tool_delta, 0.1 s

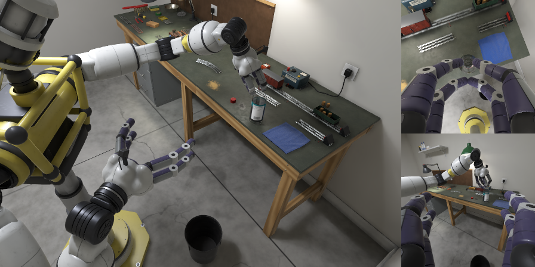R -144 627 616, 39 7 92, 92 4 -40, 202, tips 29 -115 235, 29 115 235, -29 115 235, -29 -115 235. L 277 751 1107, 42 90 10, 23 0 -97, 23, tips 30 24 234, 29 -25 234, -29 -11 230, -29 11 230. Camera 1858, 0 70 72, 100 1 0

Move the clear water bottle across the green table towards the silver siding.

R495508521499499500481t500510500i500490500m500490500r500510500 L500499502500500500501t500502500i500498500m500498500r500502500
